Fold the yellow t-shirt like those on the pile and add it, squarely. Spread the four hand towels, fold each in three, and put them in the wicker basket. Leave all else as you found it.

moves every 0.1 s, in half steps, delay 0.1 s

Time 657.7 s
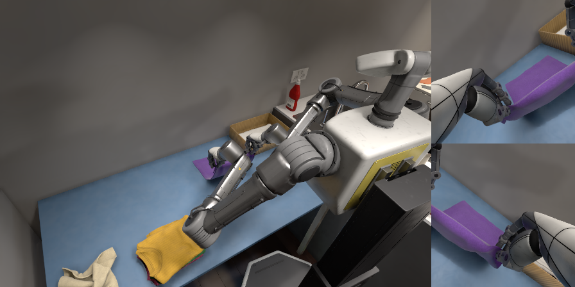C541 R562732497498600503445496583002t518545632i526563635m507563635r489559631e648648516 L518732469498600503549504413000t518453633i527438636m507438636r489445632e503695362

R530544457t502520491 L528544457t502479490e522508460
R530546459t502520491 L528546457t502479490e522508460
R528546459t502520491 L528544457t502479490e524508460
R528546457t502520491 L528546457t502479490e528508459
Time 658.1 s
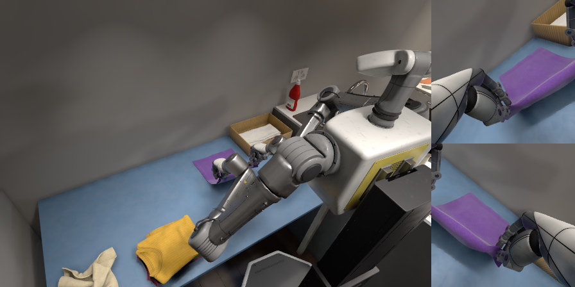C541 R568742487498600503445496583002t518545632i526563635m507563635r489559631e649657513 L523742460498600503549503413000t518453633i527438636m507438636r489445632e509697352

R528546457t502520491 L526546457t502479490e528506461
R528546457t502520491 L528546457t502479490e530506461
R528544459t502520491 L526544459t502479490e529504465
R523534468t502520491 L521536466t502479490
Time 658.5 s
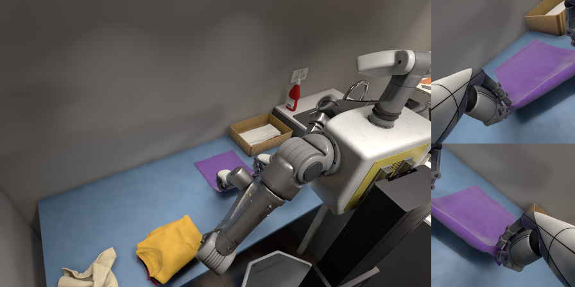C541 R574753477498600503444496583002t518545632i525563635m507563635r489559631e650668508 L530753450498600503549503413000t518453633i527438636m507438636r489445632e517699341

R515522479t502520491 L515524477t502479490
R509512491t502520491 L508510489t502479490
Rt502520491 Lt502479490
Rt502520491 Lt502479490
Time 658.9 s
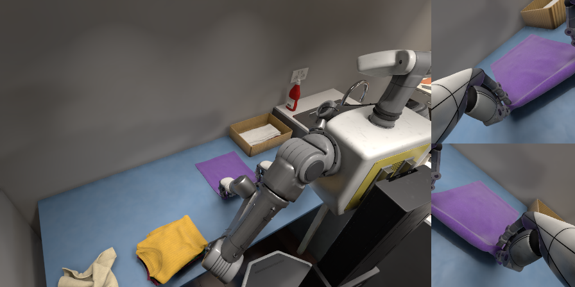C541 R576757474498600503445496583002t518545632i525563635m507563635r489559631e651671506 L532757446498600503549504413000t518453633i527438636m507438636r489445632e519699339

Rt502520491 Lt502479490
R504498497502500500500t502520491 L502500498502500502500t502479490
R507504495507500503500t502520491 L507506491507500503500t502479490
R510514488511500506500t502520491 L511514482511500506500t502479490
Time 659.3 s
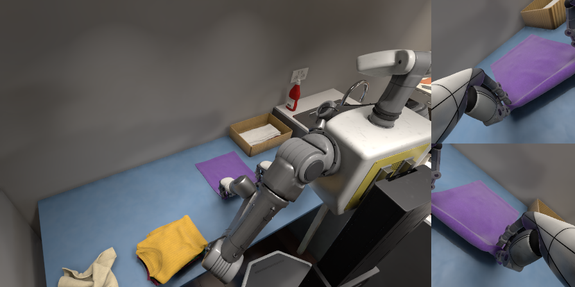C541 R576757474498600504444495583002t518545632i525563635m507563635r489559631e651672505 L532758446498600504549505413000t518453633i527438636m507438636r489445632e520699337

R516520483516502510500t502520491e497530480 L518520473516500510500t502479490
R519524479518502513500t502520491 L523524466520500513500t502479490
R518524475521500515500t502520491 L524526462522500513500t502479490
R518522475520500513500t502520491 L524524462522500513500t502479490e562494446
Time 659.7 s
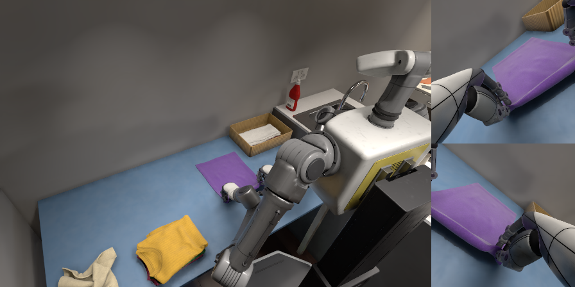C541 R578761471491599513446484582002t518545632i526563635m507564635r489559631e650677502 L535761442492599514549516414000t518453633i527438636m507438636r489445632e528700330

R515516477518500509500t502520491 L521518466518500509500t502479490
R512512484511500506500t502520492e510532476 L514512475513500506500t502479490
R507506493505500503500t502520492 L506506489t502479490
R504500499502500502500t502520491 Lt502479490
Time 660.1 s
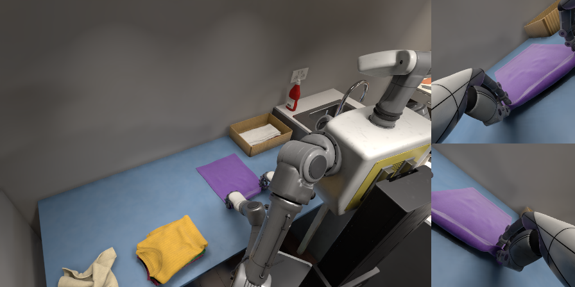C541 R581765467484595525447470579002t518546632i526563635m507564635r489559631e651685495 L538765436485595526547530417000t518452633i527438636m507438636r489445632e539699321

Rt502520491m500491496r500498500 Lt502479490
Rt502520491i497484494 Lt502479490
Rt502520491 L502498498t502479490
Rt502519492i497485495m499492497 Lt502481492i496516494
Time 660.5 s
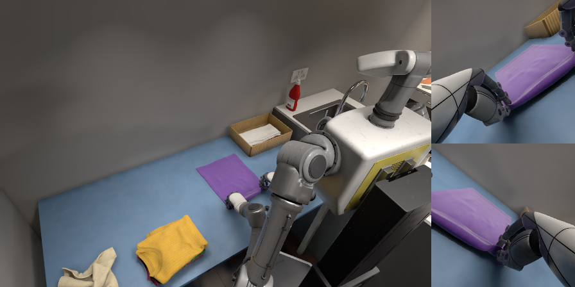C541 R581765467483595526447469579001t518546632i526563635m507564635r488559632e652686495 L539765436485595527547531417000t518452633i527438636m507438636r489445632e540699320

R504500499498500498500t501518492 L502498498498500500500t500490496i497511496m500507497r500498500
R504500499495500497500t501517493i498486495 L502498498496500499500t499503501i498503499m500501499r500493500
R502498500493500497500t500508497i499492497m500495498r500501499 L504498497491500497500t498509502i498500500m500500499r500492500
R502498498491500495500t499496500i499499499m500499499r500505499 L503498495489500496500t498509502
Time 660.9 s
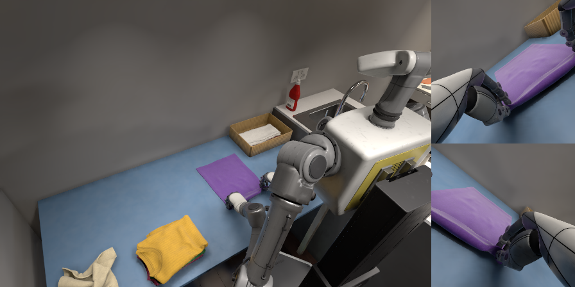C541 R581765467484596524447471580002t518545633i525563636m507564636r488559632e652686495 L539765436486596526547529417000t518453633i526437636m507438636r489443631e539699320

R504498497489500494500t498490502i499503500m500502500r500508500 L503498495489500496500t498510501i499497499m500496499r500495500
R506498497489500494500i499502500m500501500r500506500 L503498493489500494500t499504500i500499499m500498500r500498500
R505498495489500492500t498489501i500506500m500505500r500506500 L505498493487500494500t499504499i500496499m500495500r500496500
R503498493487500492500t499496500i500503500m500502500r500502500 L507496495487500492500t500500499i500499500m500499500r500498500
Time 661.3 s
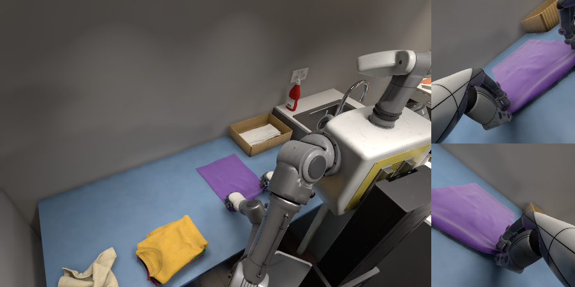C541 R582765466489598517446479581011t516537634i525565635m507565635r488566631e653684497 L539766435489598518548521415013t516465635i524436635m507436635r489435631e536699322

R503500493484500490500t499496500i500505500m500505500r500504500e500484512 L507498495485500492500t499503500i500495501m500496500r500495500
R505500493482500489500t500501500i500501500m500501500r500501500 L507498493482500491500i500497500r500497500
R507498491482500489500t500497500i500504500m500504500r500504500 L507498491480500489500t499505500i500494500m500494500r500494500
R510500486482500489500t500498500i500502500m500502500r500502500 L509500491480500489500t500502500i500498500m500498500r500498500
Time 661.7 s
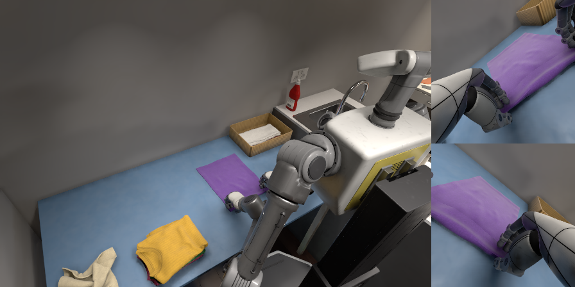C541 R582766464497600505445494583021t515532634i525569635m507569635r488570631e654681500 L541766433497600506549507413019t516467634i524432635m507432635r489431631e530698326

R510500484484500488500t499495500i500505500m500505500r500505500 L511500490482500491500t499505500i500495500m500495500r500496500
R511500482484500490500t500499500i500501500m500501500r500501500e497490509 L512500488483500493500t500502500i500498500m500498500r500499500
R513500480484500490500t499496500i500504500m500504500r500504500 L512500486483500493500t499505500i500495500m500495500r500495500
R516500475484500490500t500498500i500501500m500501500r500501500 L514500484484500490500t500502500i500498500m500499500r500498500
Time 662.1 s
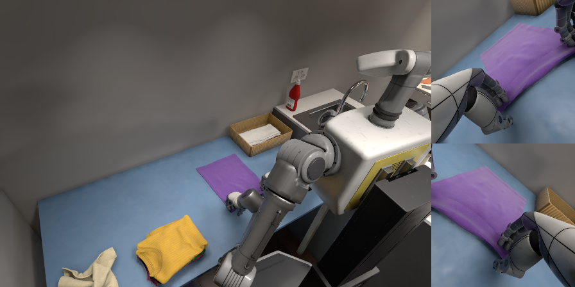C541 R584766461504600494445507583028t515529634i525573635m507573635r488574631e654680501 L542766430503600494550493413028t515471634i524427635m507427635r489427631e527699328

R518500473487500492500t499495500i500505500m500505500r500505500 L513500482487500492500t499505500i500496500m500496500r500495500
R520500471491500495500t499494500i500506500m500506500r500506500 L515498479489500496500t499506500i500494500m500494500r500494500
R520498471495500497500m500506500e499506496 L517498477i500495500e495492495
R521498468m500504500e499506494 L518498475498500498500e500490486
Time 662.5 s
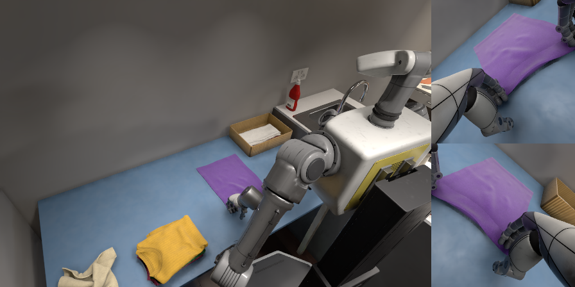C541 R588766455510598485446518582040t514523634i525579635m507579635r488579631e655681501 L545766426508598484549482415039t514477634i525421635m507421635r489421632e526698329

R523496466m499502500e501510492 L518498471
R521496466 L518494471
R520494471 L516492475
R515490479m500499500 L514490484
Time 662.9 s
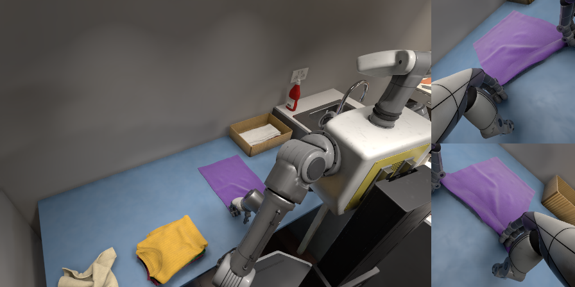C541 R592766449510598484446519582044t514521634i525580635m506582635r488581631e655683499 L548766421509598483549481415043t514479634i525420635m507419635r489419632e527696325

R508488489 L507486491502500502500
R503482495504500501500 L503480495505500503500
R502472498509500505500 L504472497507500505500
R504468497509500507500e492494503 L504468497509500505500
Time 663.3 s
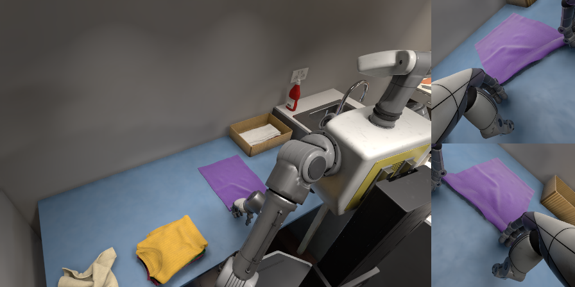C541 R594763446510598485446518582043t514521634i525581635m506581635r488581631e656684498 L550763418508599485549483414043t514479634i525420635m507419635r489419632e528695322

R503470495507500507500 L504472497509500505500
R502480498505500503500 L504480497507500503500
R502490500 L502490500
R502496500502500500500
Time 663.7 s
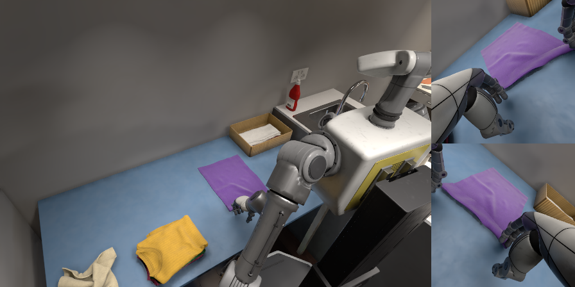C541 R594758446506599490445511583043t514521634i525581635m506581635r488581631e655683499 L550758418505599491549489414043t514479634i525420635m507419635r489419632e530693319

hold
hold
hold
R502500500
R502502500 L502500500
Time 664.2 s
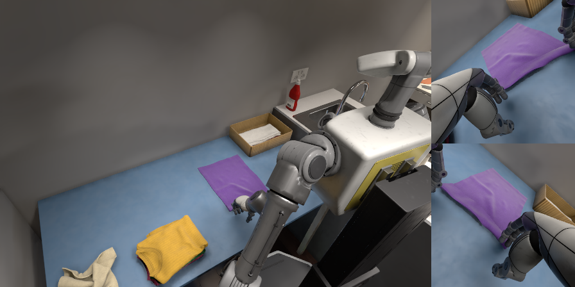C541 R594757446506599491445511583043t514521634i525581635m506581635r488581631e654683498 L550757418505599491549490414043t514479634i525420635m507419635r489419632e530693319

R502502502
hold
hold
hold
R497494505498500500500 L498496511498500500500
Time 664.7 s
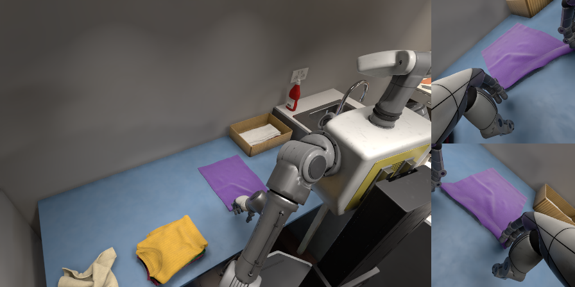C541 R594758446506599491445511583043t514521634i525581635m506581635r488581631e655683499 L550758418505599491549490414043t514479634i525420635m507419635r489419632e530693319

R490492514 L492492524
R483490523496500499500 L486490537495500497500e472516543
R480492527493500497500 L483490545493502497500e466516554
R476494530493500497500 L479492548493502497500e469518558
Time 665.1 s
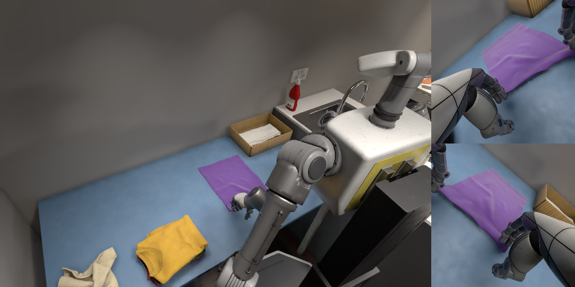C541 R591756449507599490445512583043t514521634i525581635m506581635r488581631e655681500 L548757423506599489549488414043t514479634i525420635m507419635r489419632e527696324

R477496532495500497500 L479496548495500497500e475518557
R478498530495500497500 L479500550495500497500
R478502530496500499500e492478513 L478502552496500499500
R478512530496500499500 L478510550496500499500
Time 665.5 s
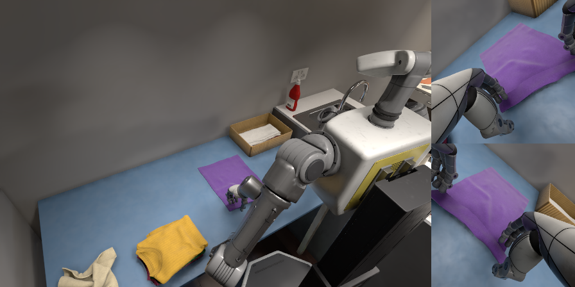C541 R586756455510598485446518582043t514521634i525581635m506581635r488581631e654676503 L543756433508598485548483414043t514479634i525420635m507419635r489419632e521699336

R478522530496500499500 L481520546496500499500
R483528521 L485528535498500498500
R492534513500500500500 L491534520
R499534506 L497534507
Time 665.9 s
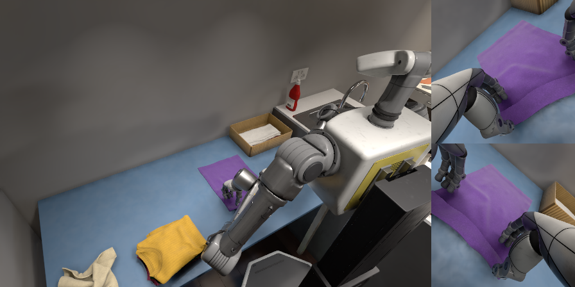C541 R581760461511598482446521582043t514521634i525581635m506581635r488581631e652675504 L539760443510598482548479415043t514479634i525420635m507419635r489419632e518702346

R502530502e499510492 L500528502
R502516500 L502516500
hold
R502500500
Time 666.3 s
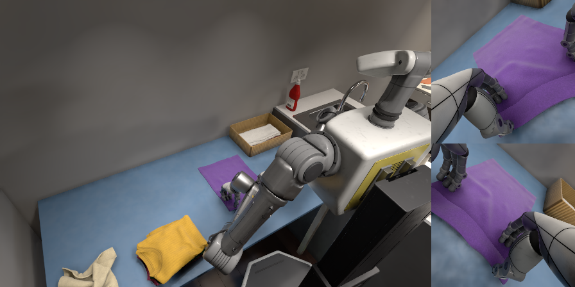C541 R581767462511598483446521582043t514521634i525581635m506581635r488581631e652677502 L538767444510598482548479415043t514479634i525420635m507419635r489419632e520703347

hold
hold
R505498495 L505498493
R509498491 L506498489
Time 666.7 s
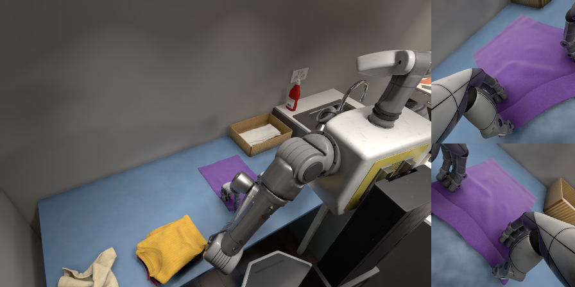C541 R581767462511598483446521582043t514521634i525581635m506581635r488581631e652677502 L538767444510598482548479415043t514479634i525420635m507419635r489419632e520703347

R512498484 L511500482
R513498482 L515500477500498500500
R515500479 L515498477
R515500479 L515498477
